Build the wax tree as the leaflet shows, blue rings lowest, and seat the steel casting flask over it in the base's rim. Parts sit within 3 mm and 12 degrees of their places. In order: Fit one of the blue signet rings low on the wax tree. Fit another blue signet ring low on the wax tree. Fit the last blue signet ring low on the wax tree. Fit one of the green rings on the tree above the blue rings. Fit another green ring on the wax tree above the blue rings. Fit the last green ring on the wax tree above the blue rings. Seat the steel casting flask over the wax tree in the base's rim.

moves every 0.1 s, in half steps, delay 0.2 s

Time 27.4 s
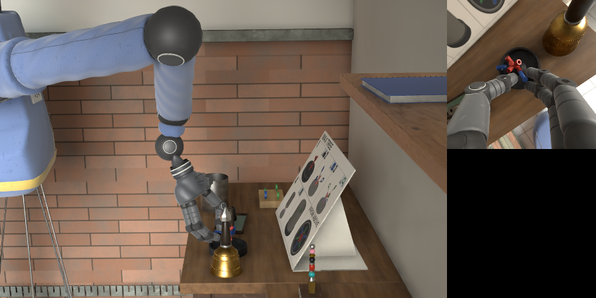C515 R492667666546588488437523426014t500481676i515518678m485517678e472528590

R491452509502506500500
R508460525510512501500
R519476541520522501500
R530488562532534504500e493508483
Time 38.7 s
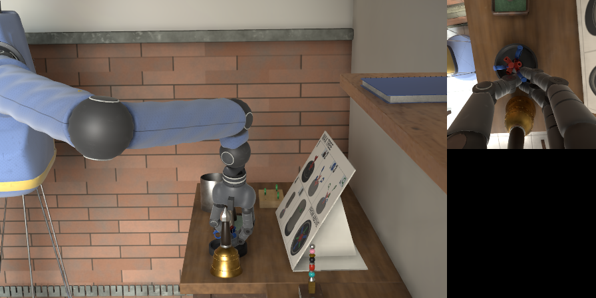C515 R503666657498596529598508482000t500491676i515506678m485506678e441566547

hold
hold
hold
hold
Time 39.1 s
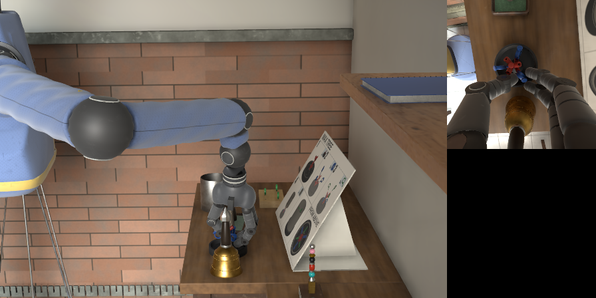C515 R503666657498596529598508482013t500481676i515517678m485517678e441566547

hold
R498498500500502502500t500504500i500495500m500496500
R496498500500504504500
Rt500504500i500495500m500495500
R498498502t500504500i500495500m500495500
Rt500504500i500495500m500495500
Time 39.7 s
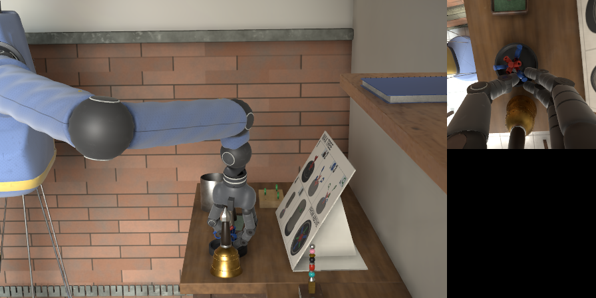C515 R503667656496596529598510480007t500485676i515514678m485514678e441566547

Rt500504500i500495500m500495500
Rt500504500i500496500m500496500
Rt500502499i500498499m500498499
Rt500504498i500496498m500496498
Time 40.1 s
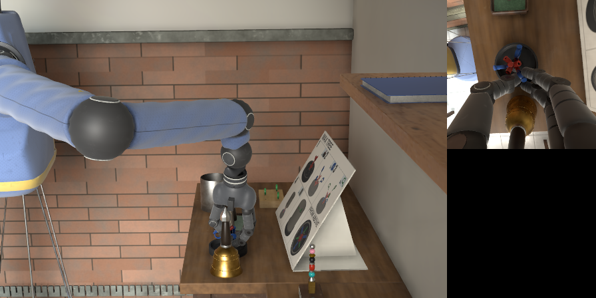C515 R503667656496596529598510480000t500489676i515508678m485509678e441566547

Rt500507497i500494498m500494498
hold
Rt500504499i500497499m500498499
Rt500502499i500499499m500500499
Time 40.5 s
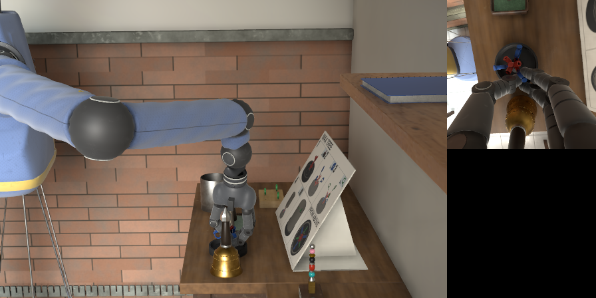C515 R503667656496596529598510480000t500492675i515506677m485505677e441566547

Rt500499500i500501500m500502500
Rt500493501i500506500m500506501
Rt500490501i500511500m500511501
Rt500491501
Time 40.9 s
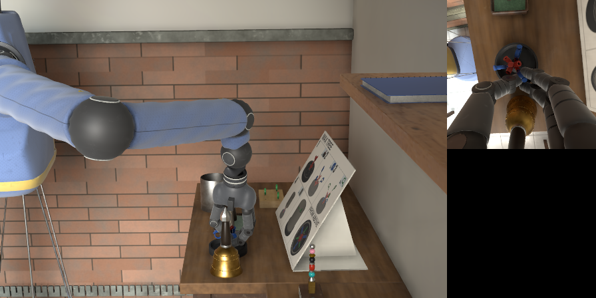C515 R503667656496596529598510480000t500491675i515507678m485507677e441566547

hold
hold
Ri500501501
hold
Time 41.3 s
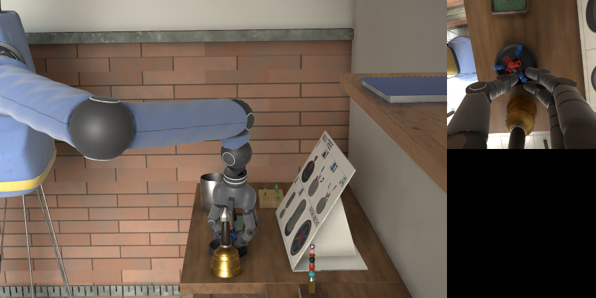C515 R503667656496596529598510480013t500481677i515517678m485517678e441566547

hold
R500480498
R502460494e498478496
R502440496
R504432504500498498500
R508442525500488496500
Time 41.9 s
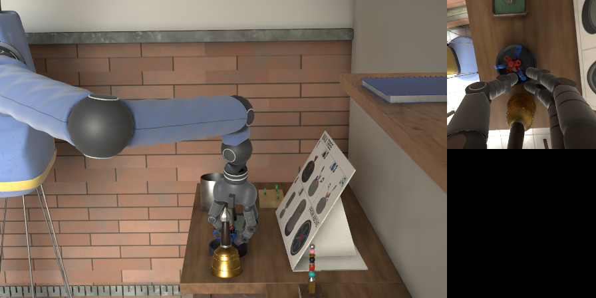C515 R504663656496596529598510480014t500481677i515518678m485517678e441564547

R513466545503478492500
R521482570505468486500
R526492588507460482500e549500541
R529496600507454480500e554500554
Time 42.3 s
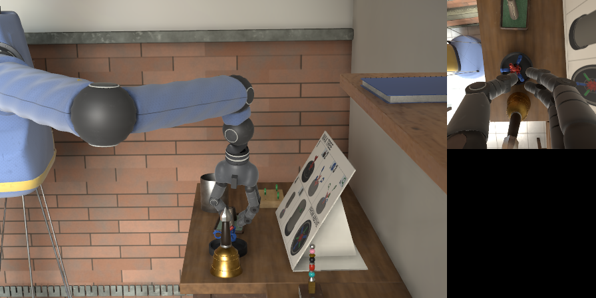C515 R506652660497595530599507489014t500481677i515518678m485517678e443560549

R531496604507450478500e556504558
R531498606508450476500e554508560
R529498604508452474500e550508558
R531496606508452474500
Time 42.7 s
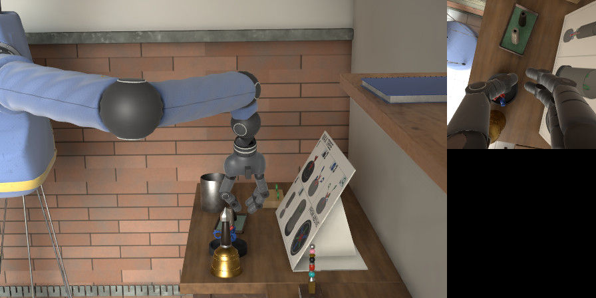C515 R512651680499594534597493522014t500481677i515518678m485517678e455560561

R531496606506452474500
R531496606506452472500e547504567
R531496606506452472500
R531496606506452472500e541498571
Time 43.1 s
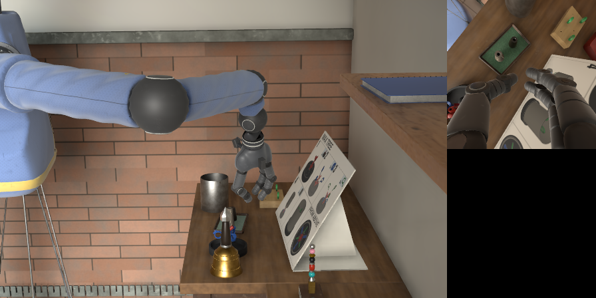C515 R520651703503592538580475554014t500481677i515518678m485517678e467561575

R531498606506452470500e539500571
R533496607506454470500e537502573
R531498604504454470500
R531496604504454470500
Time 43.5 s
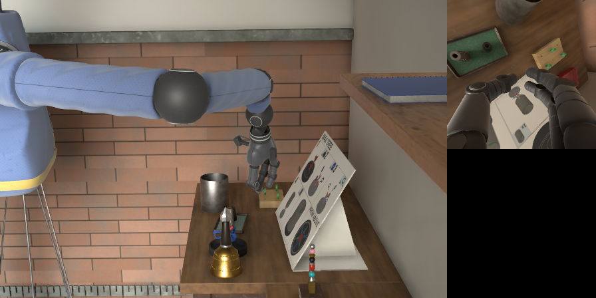C515 R527651726506590543549459577014t500481677i515518678m485517678e476559591

R531496604504454468500e531496578
R533496605502456468500e528490582
R531496604502456468500e526492584
R526500594502460470500
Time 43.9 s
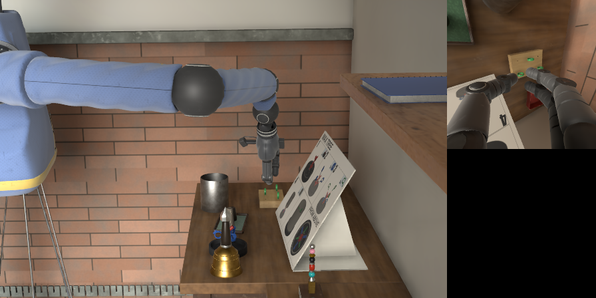C515 R534651748509587548511451587014t500481677i515518678m485517678e483559609

R525494580502466474500
R518510559501474480500
R513518545501482484500
R504530522e504520522
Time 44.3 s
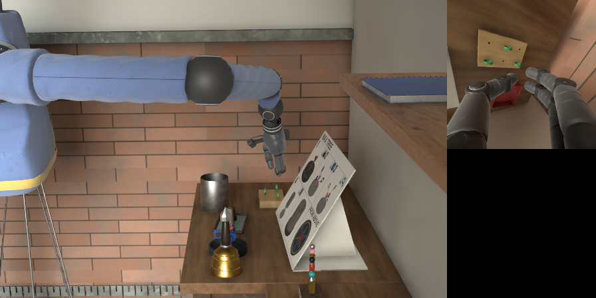C515 R541651768512585552474452584014t500481677i515518678m485517678e488557626

R499536508500498496500e503522512
R498526500e502520504
R498510502e500514502
R498506502e500510500
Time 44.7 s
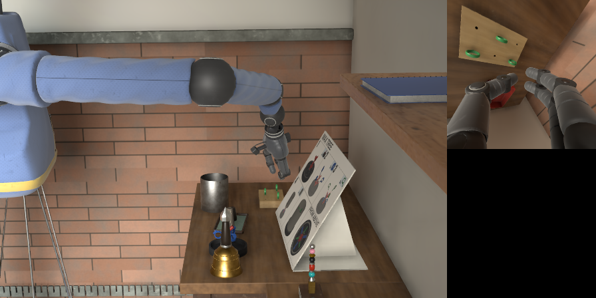C515 R543657774513584553464454581014t500481677i515518678m485517678e489560632

hold
R498498500500500500500
hold
hold
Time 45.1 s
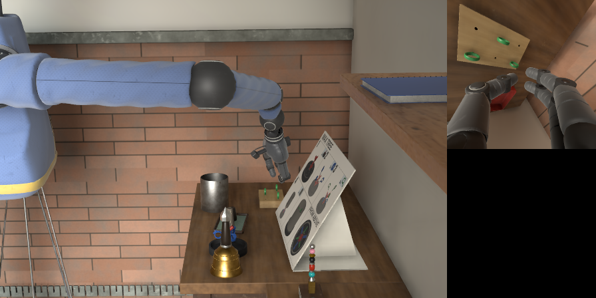C515 R543660775513584553464454581014t500481677i515518678m485517678e489561632

hold
hold
R496512502t500496500i500503500m500504500
R494524500e502512506
R494530500500498500500
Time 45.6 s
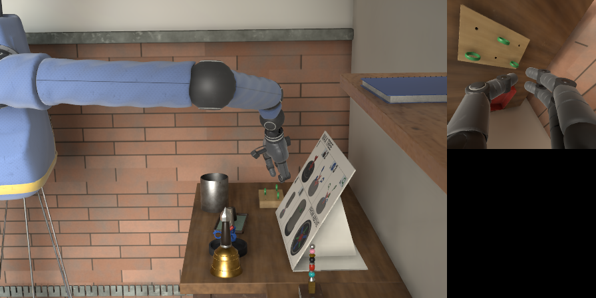C515 R543659774513584553464454581014t500481677i515518678m485517678e489561631

R498524502
R498520502500500500500
R500506502
R498502500
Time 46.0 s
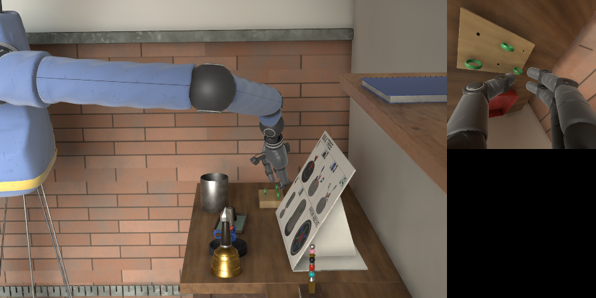C515 R542665774513584553463454581021t500477677i515520678m485521678e489563632

hold
hold
hold
R498500502t500505500i500494500m500495500
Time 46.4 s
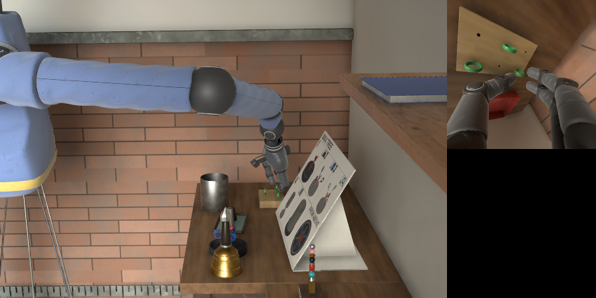C515 R543666774513584553463454581021t500478677i515521678m485521678e489564632

hold
R496500502t500505500i500494499m500495500
R498500502t500505500i500494499m500495500
R498500502t500505500i500494500m500495500
R498500502t500505500m500495500
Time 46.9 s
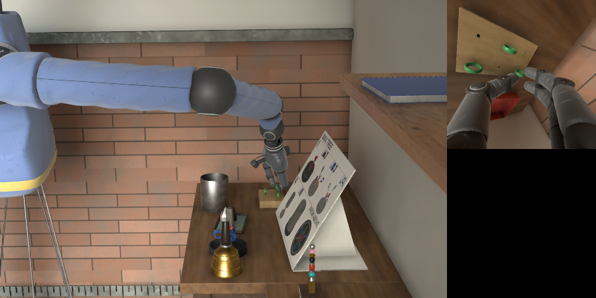C515 R543667774513584553464454581010t500483677i515515678m485516678e489565632

Rt500505500i500495500m500495500
Rt500505500m500495500
R498498502t500501500i500498500m500499500
Rt500503499i500497499m500498499
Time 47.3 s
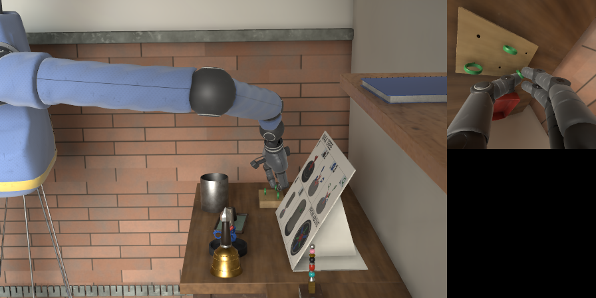C515 R543667774513584553464454581000t500489677i515509678m485510678e489565632

Rt500506497i500494498m500496498
Rt500503498i500497498m500498499
Rt500502499i500498499
R498496502m500499500
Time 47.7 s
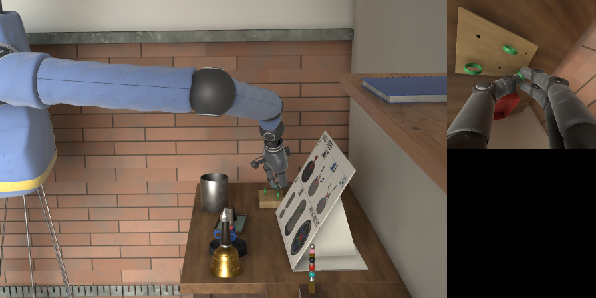C515 R543667774513584553464454581000t500493676i515506678m485507677e489565632

R498484502
R498468502
R498450500i500498499
R496442498498498498500
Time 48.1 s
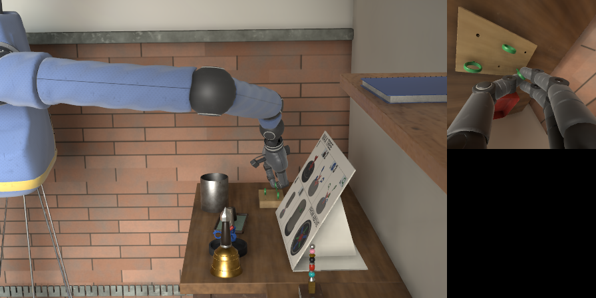C515 R543665774513584553464454581000t500493675i515506677m485507677e489565632

R493452487496490494500t500502499i500497499m500498499
R486472473493482487500e497464480
R477484450489468479500t500503499e492458463
R469488432486456473500e489454455
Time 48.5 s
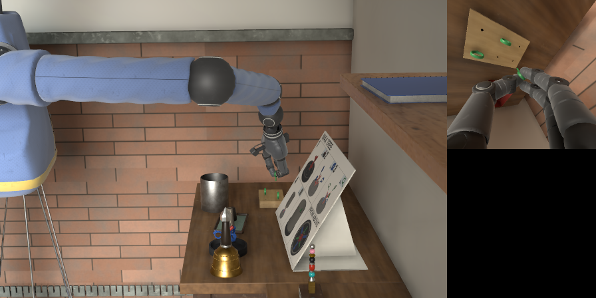C515 R542656772513584552458457580000t500493675i515506677m485507677e489558630

R464492417482448469500i500497499e484450443
R460488413480442467500t500504498m500497499e480440442
R458490409480440467500i500496498e478444444
R460488409480440469500t500505498i500495498m500496499e476442446
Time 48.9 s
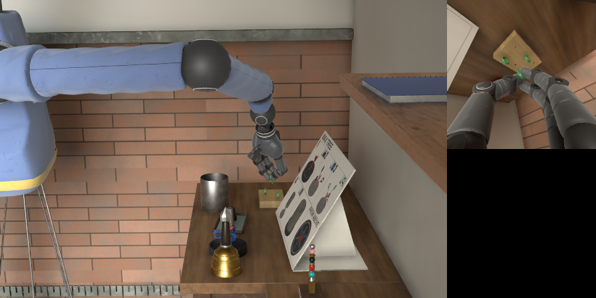C515 R535654756515587548427477564000t500493675i515505677m485507677e486548620

R460490409478438468500
R460490409478438470500
R458490407476438470500t500505498
R460490409476438472500e467448450
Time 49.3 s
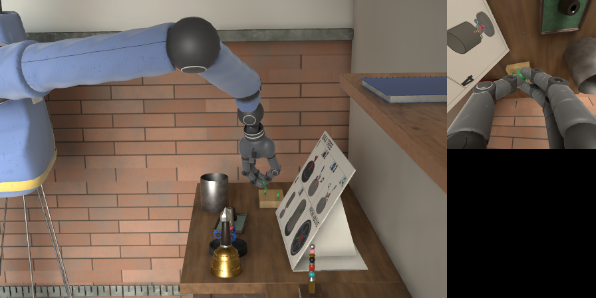C515 R527652736517589542404506526000t500493675i515505677m485506677e481535607

R460488409476436474500e465448451
R460488411478436476500e465462451
R460490409476436476500e463490431
R460490409476436476500e461498429
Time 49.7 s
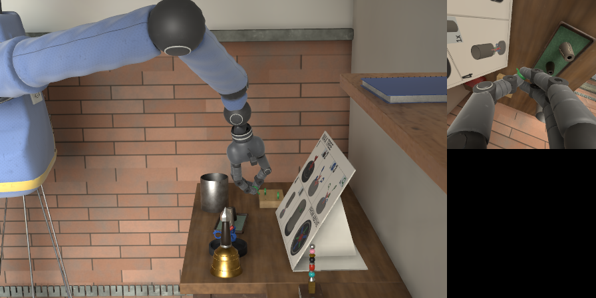C515 R518651716518592535406527478000t500493675i515505677m485506677e473524595

R458490409475436478500e459506429
R460488409475436478500e457510431
R460492411475436480500e455508431
R460490409475434482500e451520426
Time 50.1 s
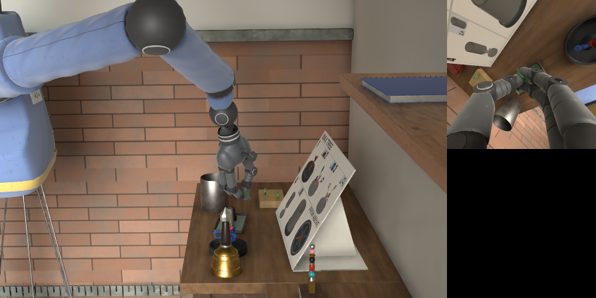C515 R510649696520594528433534434000t500493675i515505677m485506677e464522581

R460488409473434484500e449518428
R460490409473434484500e446504436
R462490415475438486500e446514438
R463490421477442488500e444530434
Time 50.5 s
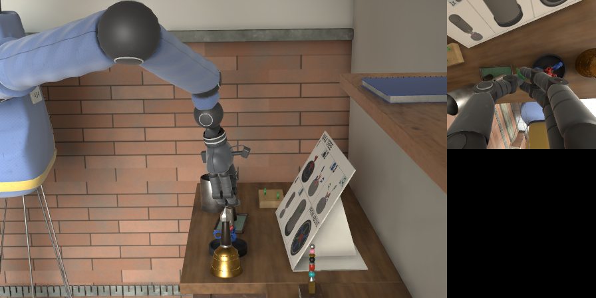C515 R502647676522595521478525406000t500493675i515505677m485506677e453525565

R469492432479452491500
R476496448482462493500
R486508469488476495500
R493520485494488498500
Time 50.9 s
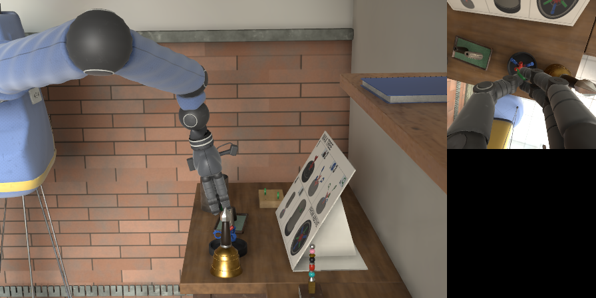C515 R495646659524596514518510402000t500493675i515505677m485506677e442528552

R496518496496494500500
R498510500
R498502502500500500500
R496500502
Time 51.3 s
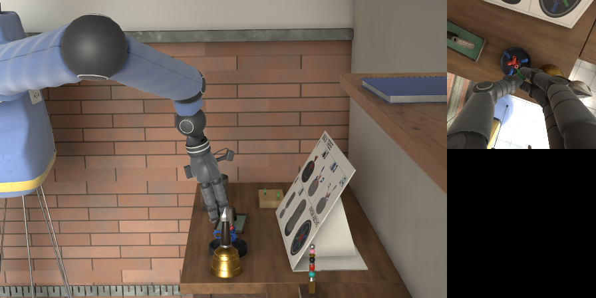C515 R493650656524596512527506404000t500493675i515505677m485506677e440530550

hold
hold
hold
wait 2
R498508504
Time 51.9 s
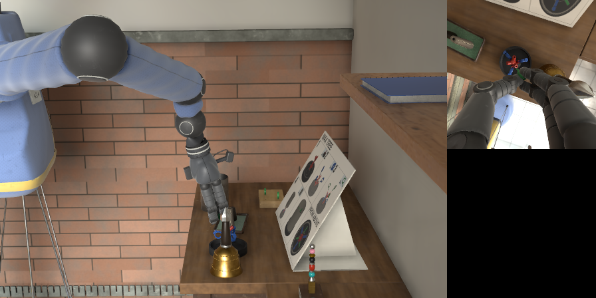C515 R493650656524596513527506404000t500493675i515505677m485506677e440530550

R500518504502502500500
R500522504
R500522504502500498500e500512498
R500516506e502508500
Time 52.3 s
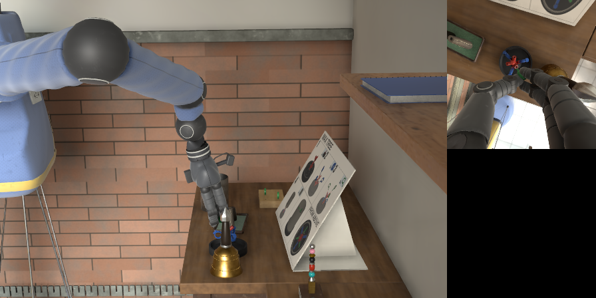C515 R494653656524596513526507404000t500493675i515505677m485506677e440532550

R501510508
R503506510
R503504510
R501502508
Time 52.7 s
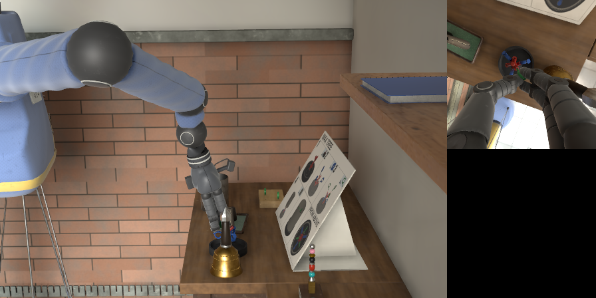C515 R494657657524596514526507404000t500493675i515505677m485506677e442533551

R500502506t500505498
R500500504
hold
hold
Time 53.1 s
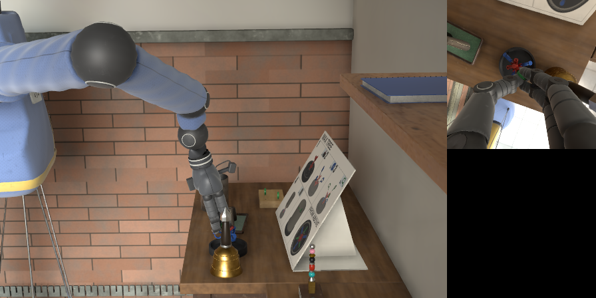C515 R495658658524596514526507404000t500494675i515505677m485506677e443533552

hold
hold
Rt500501500i500499500m500499500
Rt500498501i500502501m500501501
Rt500489501i500511501m500510501
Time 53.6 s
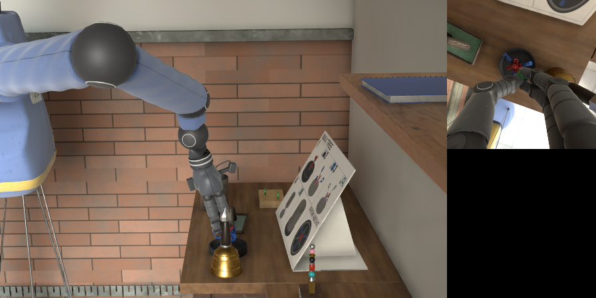C515 R495658658524596514526507404000t500494675i515505677m485506677e443534552

Rt500488500i500512500m500511500
Rt500491500
hold
hold
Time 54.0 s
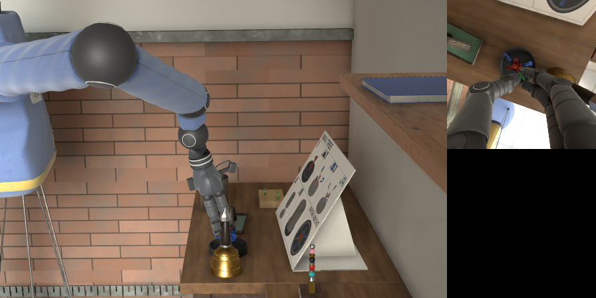C515 R495658658524596514526507404006t500485676i515513678m485513678e443534552

hold
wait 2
R496480500
R494462498
R496446502
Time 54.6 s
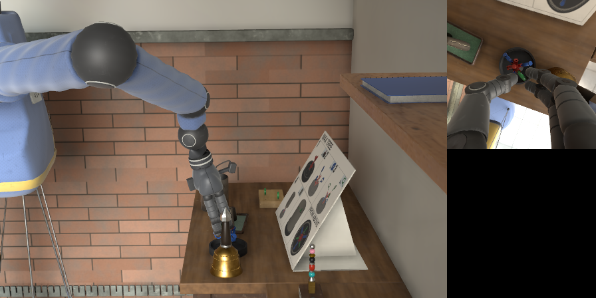C515 R495658658524596514526507404014t500481676i515517678m485518678e443534552

R501444510498500502500
R512462533494500504500e531464540
R522484554490500505500e563466573
R533496572485500507500e586482596
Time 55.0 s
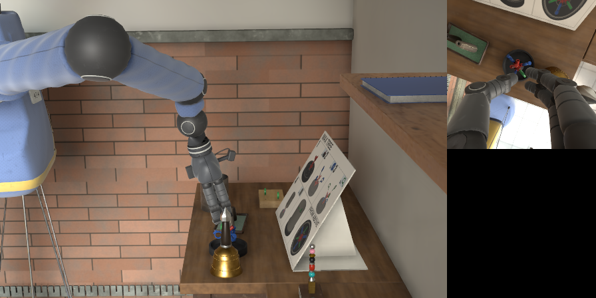C515 R495649659524596514526507404014t500481676i515517678m485518678e441529551

R535500581485500507500
R534504585485500507500
R536502589485500507500
R538502593485498509500
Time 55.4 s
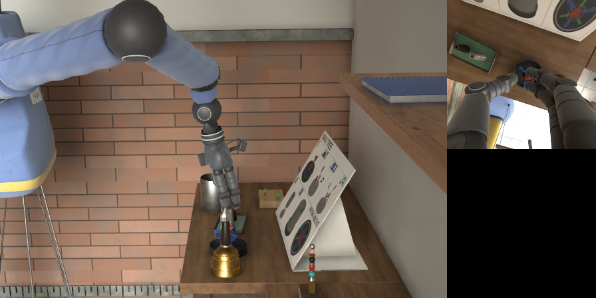C515 R501648672519598505526500403014t500481676i515517678m485518678e458523571

R540504595483498509500e566486641
R541504597483500509500
R541504601481500507500
R541504601483500507500
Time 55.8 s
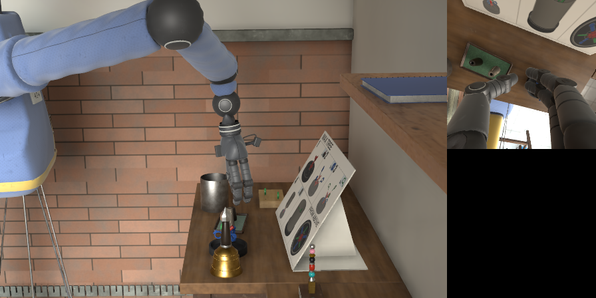C515 R510649691512599495527492404014t500481676i515517678m485518678e474520600

R543504601483498509500
R543504599483498509500
R541504599483500507500e517516666
R540504595483500507500
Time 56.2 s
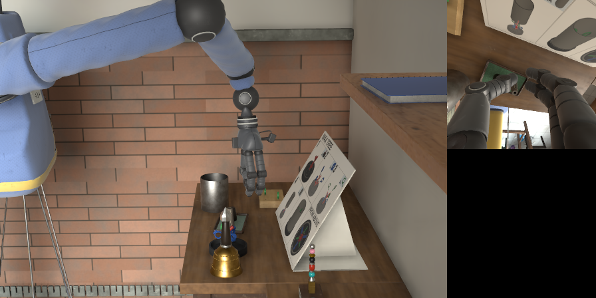C515 R519650712505598482529481406014t500481676i515517678m485518678e484521634

R538504593483498507500
R536506587485498507500
R533504576488498505500
R527502568488500505500e470524642
